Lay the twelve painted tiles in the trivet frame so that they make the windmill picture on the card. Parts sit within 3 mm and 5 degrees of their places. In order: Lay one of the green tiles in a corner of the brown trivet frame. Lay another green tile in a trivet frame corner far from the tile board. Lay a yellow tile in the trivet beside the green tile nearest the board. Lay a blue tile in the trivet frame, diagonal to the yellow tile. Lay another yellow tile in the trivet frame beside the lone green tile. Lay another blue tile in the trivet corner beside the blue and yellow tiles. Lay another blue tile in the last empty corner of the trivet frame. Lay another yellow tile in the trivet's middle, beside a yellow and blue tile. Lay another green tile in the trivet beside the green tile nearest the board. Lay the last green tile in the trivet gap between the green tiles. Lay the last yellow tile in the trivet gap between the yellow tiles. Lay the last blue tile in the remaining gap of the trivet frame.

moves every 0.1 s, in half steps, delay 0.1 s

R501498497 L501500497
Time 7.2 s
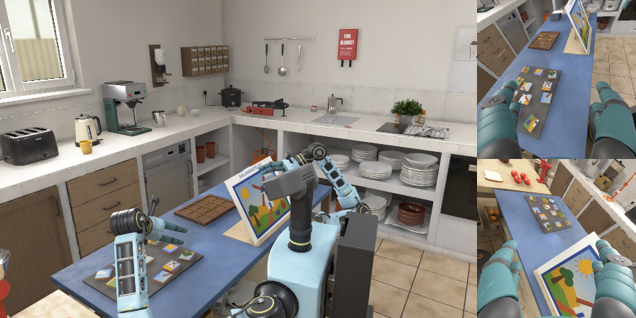C519 R528636575415552491465457583112t519434631i519566631m481566631r481434631e615671566 L437640493519557580594514468112t519566631i519434631m481434631r481566631e445667404

R501496497 L501496497
R501486497e500486500 L501486497e500486500
R502472499e500472500 L502470499e500472500
R503454498e500456500 L503454498e500456500
R503440498e498444504 L503440498e499444503
R502430496e495434507 L502430496e498436505
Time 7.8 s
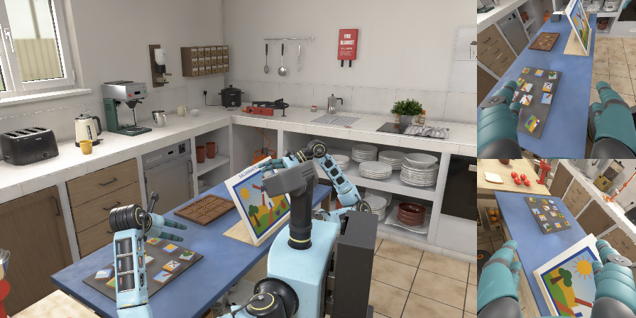C519 R528631576415552491465457583112t519434631i519566631m481566631r481434631e615665567 L437636493519557580594513468112t519566631i519434631m481434631r481566631e445662404

R501432497e497436506 L501432497e499436503
R501440497e499442503 L501440497e500442500
R501446497e500448500 L501448497e500448500
R501444497e500446500 L501444497e500446500
R501442497e500444500 L501442497e500444500
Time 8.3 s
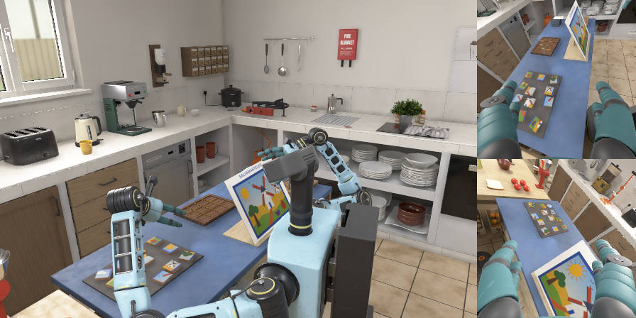C519 R528619575415552491465457583112t519434631i519566631m481566631r481434631e614653567 L437623493519557580594513468112t519566631i519434631m481434631r481566631e445650404

R501442497e500442500 L502442499e500444500
R501442497e500442500 L502442499e500444500
R501442497e500442500 L501442497e500444500
R503442498e500442500 L501442497e500444500
R503446498e502448499 L502446496e500448500
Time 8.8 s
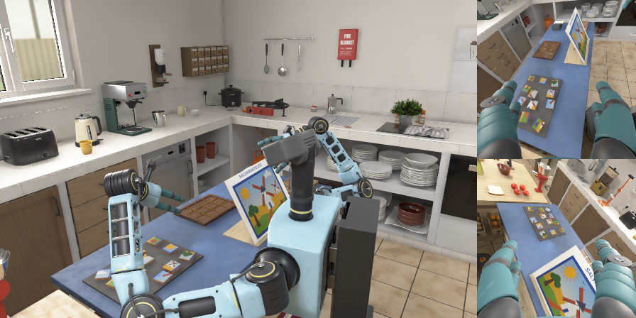C519 R528607575415552491465457583112t519434631i519566631m481566631r481434631e614642567 L437612493519557580594513468112t519566631i519434631m481434631r481566631e445638405

R503450498e500452500 L502452496e500452500
R501456497e502456496 L502458496e501456497
R501468497e504464491 L501468497e502464495
hold
hold
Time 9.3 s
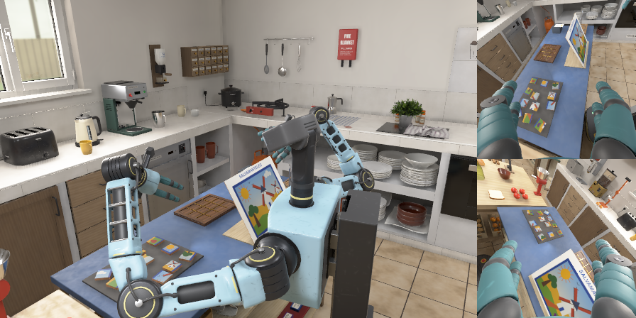C519 R528599576415552491465457583112t519434631i519566631m481566631r481434631e615634566 L437603493519557580594513468112t519566631i519434631m481434631r481566631e445630404

hold
hold
hold
B499499501
B497497502
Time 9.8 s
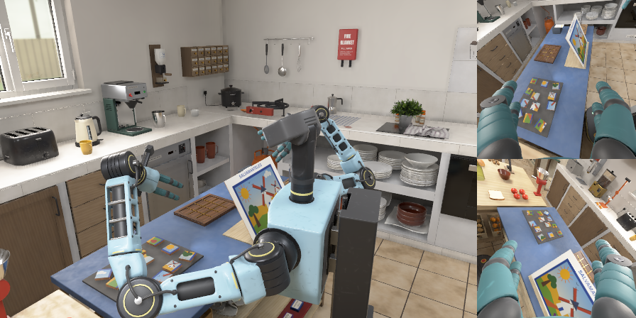C519 R528598576415552491465457583112t519434631i519566631m481566631r481434631e615634566 L437603493519557580594513468112t519566631i519434631m481434631r481566631e445630404

B495494504
B492491505
B489489507
B487486509
B485483511
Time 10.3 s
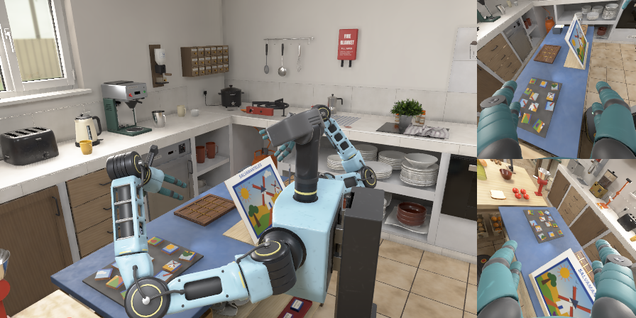C519 R531598577415552489464457583112t519434631i519566631m481566631r481434631e619634570 L442603493517557580594513470112t519566631i519434631m481434631r481566631e453630404

B483481512
B480479513
B478476515
B475473517
B473470519
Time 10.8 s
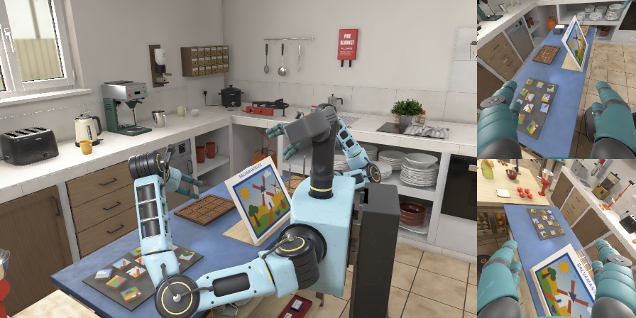C519 R538598581416552486460457581112t519434631i519566631m481566631r481434631e626634577 L452603494514557581596513474112t519566631i519434631m481434631r481566631e466630405

B471468520
B470466522
B468463523
B466461524
B463459525
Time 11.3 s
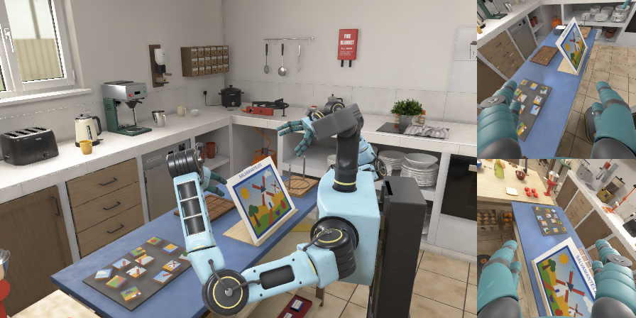C519 R552598591417552479453457577112t519434631i519566631m481566631r481434631e640633596 L473603496507557582597513482112t519566631i519434631m481434631r481566631e497630410

B462458527
B460455528
B459453529
B457452530
B456451532
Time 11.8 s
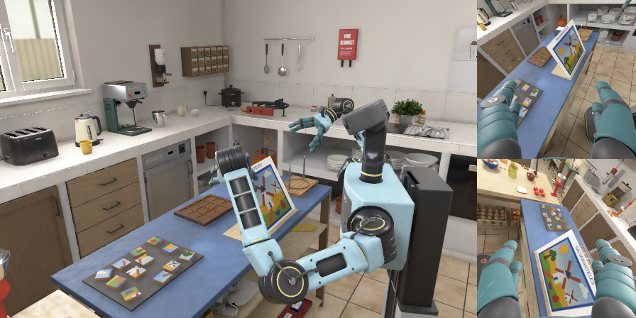C519 R567598604420552471446457572112t519434631i519566631m481566631r481434631e655633618 L499603501499557582599513492112t519566631i519434631m481434631r481566631e532630418

B455449532
B454447533
B452446534
B451444535
B451443535
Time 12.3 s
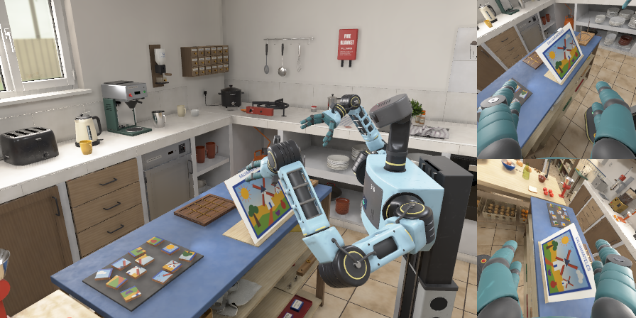C519 R583598621424552461438457565112t519434631i519566631m481566631r481434631e669633646 L528603511489557581599513504112t519566631i519434631m481434631r481566631e571630432

B450443535
B449442536
B449441537
B449441537
B448441537
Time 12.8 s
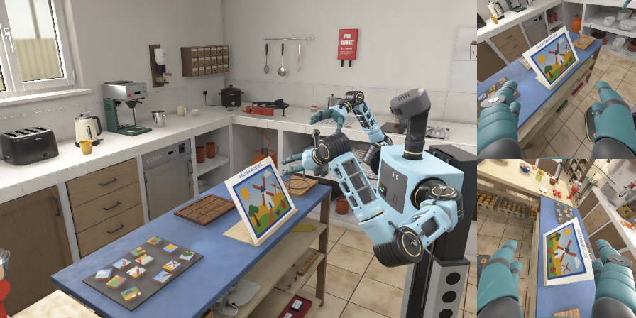C519 R598598641430552452430457557112t519434631i519566631m481566631r481434631e680633678 L558603525478557579598513517112t519566631i519434631m481434631r481566631e611630454

B447440537
B447439537
B447440537
B448440538
B448440538
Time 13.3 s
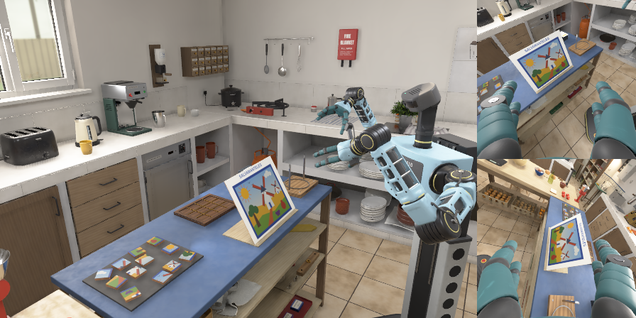C519 R612598665437552442423457547112t519434631i519566631m481566631r481434631e687633712 L587603545468557575594514530112t519566631i519434631m481434631r481566631e649630481

B448440537
B449441536
B450442536
B450443536
B450444535
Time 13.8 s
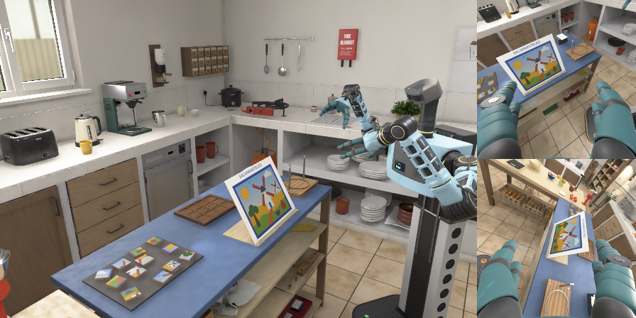C519 R620598690445552434417457536112t519434631i519566631m481566631r481434631e689633747 L612603567458557570590514542112t519566631i519434631m481434631r481566631e683630512

B451445534
B452446534
B454447533
B455448532
B456450531
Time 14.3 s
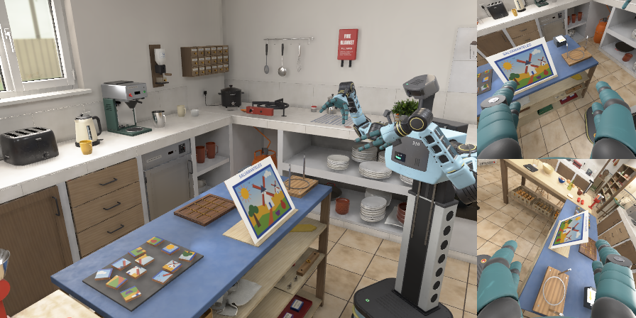C519 R626598714453552428413457525112t519434631i519566631m481566631r481434631e687633778 L633603591450557565584514553112t519566631i519434631m481434631r481566631e709630544

B457451531
B459453530
B460455528
B462457527
B463459526
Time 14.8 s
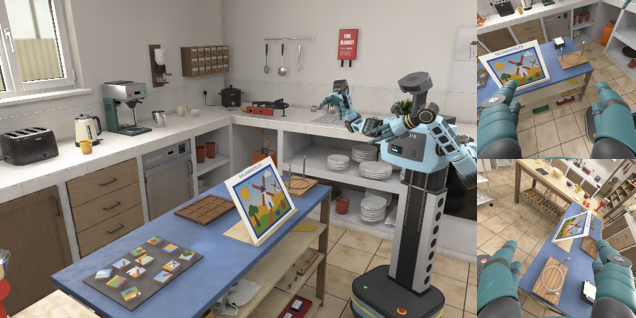C519 R628598733461552424411457517112t519434631i519566631m481566631r481434631e683633800 L647603611444557559578514561112t519566631i519434631m481434631r481566631e726630569

B465461524
B467464523
B469466522
B471468520
B473470518
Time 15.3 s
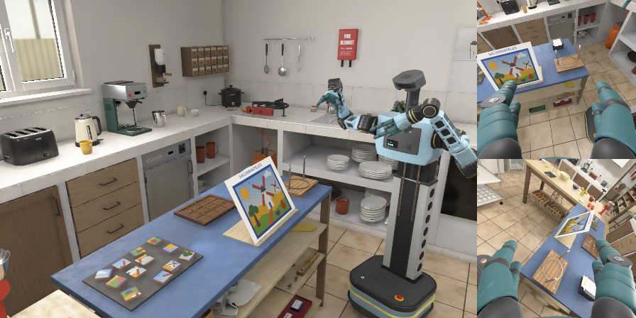C519 R629598750468552421410457509112t519434631i519566631m481566631r481434631e678633821 L658603631439558554572514568112t519566631i519434631m481434631r481566631e741630595

B476473517
B478475516
B480478514
B482480513
B485483511
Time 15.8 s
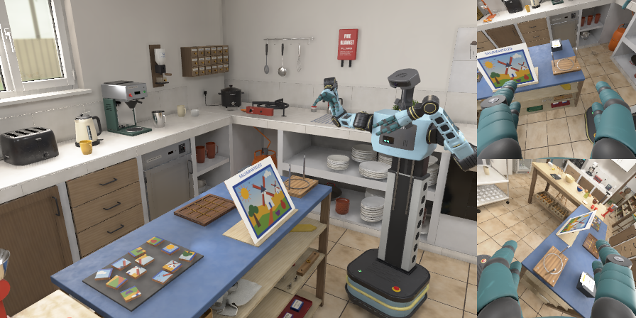C519 R628598762473552419410457503112t519434631i519566631m481566631r481434631e673633836 L665603645435558550568514572112t519566631i519434631m481434631r481566631e749630614

B487486509
B489489507
L503500498 B492491506
B494494504
B497497502
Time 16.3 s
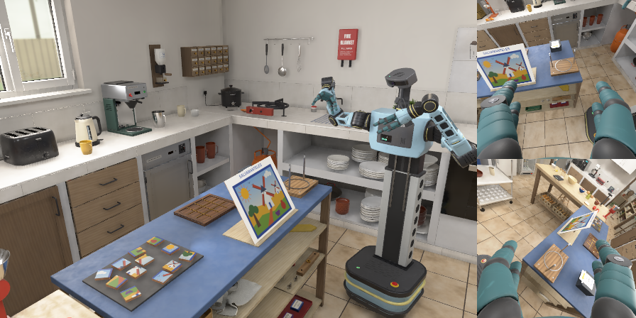C519 R628598768475552418410457500112t519434631i519566631m481566631r481434631e670633844 L668603652434557548566514574112t519566631i519434631m481434631r481566631e753630624

hold
hold
hold
hold
hold
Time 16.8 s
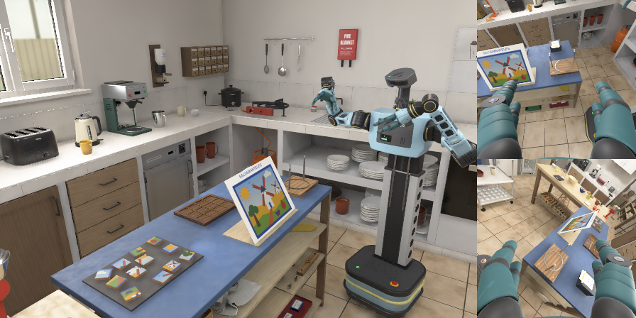C519 R627598768475552418410457500112t519434631i519566631m481566631r481434631e670633845 L668603652434557548565513574112t519566631i519434631m481434631r481566631e754630625

hold
B499499501
B497496503
B495492506
B493489510
